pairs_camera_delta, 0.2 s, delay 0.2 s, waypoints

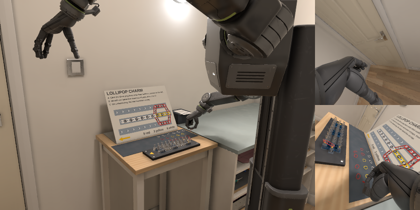R 201 145 1270, -1 99 16, -100 -2 5, 0, tips 14 36 91, 16 44 93, 6 38 53, -8 36 47, -18 35 43. L -281 -144 620, -1 97 23, 100 3 -7, 81, tips 13 10 103, 18 -89 104, 3 -89 105, -11 -90 102, -24 -88 86. Base. Camera 466, 1 -97 -23

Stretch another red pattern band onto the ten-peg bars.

R: position x=-10 y=-20 z=-34 rotation rx=+0.7 ry=-9.8 rz=-1.5 grip=+1 thumb thumb_x=+1 thumb_y=+7 thumb_z=-4 index index_x=+2 index_y=-7 index_z=-4 middle middle_x=+0 middle_y=+0 middle_z=+0 ring ring_x=+0 ring_y=+0 ring_z=+0 little little_x=+1 little_y=-1 little_z=+1 | L: position x=-1 y=+0 z=+0 rotation rx=+0.1 ry=+0.0 rz=+0.1 | base forward=+0 left=+0 turn_left=+0.0
